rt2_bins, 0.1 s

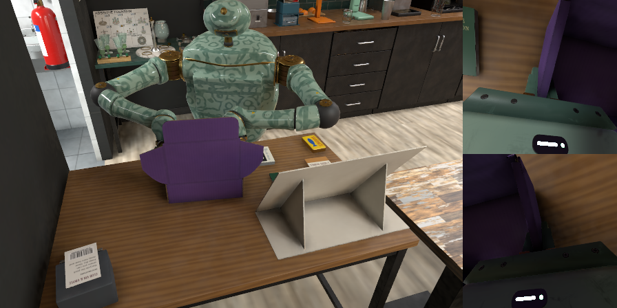R 550 -138 24, 33 9 -94, 28 -96 1, 9. L 479 91 20, 30 8 -95, 27 -96 0, 9. Base. Camera 1403 231 739, -82 -15 -55, -17 99 -1

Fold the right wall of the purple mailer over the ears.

0 128 128 130 128 128 128 240 128 128 128 128 128 128 239 128 128 128
